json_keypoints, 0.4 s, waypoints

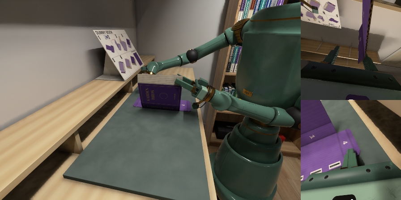R 666 -187 33, 41 69 -60, 85 -52 0, 0. L 530 20 191, 84 -35 41, 36 93 4, 68. Base. Camera 737 589 384, -13 -89 -44, -99 15 -1
{"right": {"points": [616.8, -269.2, 104.4, 657.9, -181.6, 32.7, 675.0, -192.0, 32.6]}, "left": {"points": [428.5, 61.2, 141.9, 545.8, 60.7, 192.9, 513.7, -21.6, 189.1]}, "base": [0.0, 0.0, 0.000]}

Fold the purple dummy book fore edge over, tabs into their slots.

{"right": {"points": [616.7, -267.4, 98.0, 656.9, -181.0, 24.3, 674.0, -191.4, 24.2]}, "left": {"points": [429.7, 68.2, 143.0, 543.9, 59.2, 194.3, 517.7, -8.8, 188.6]}, "base": [0.0, -0.7, 0.000]}
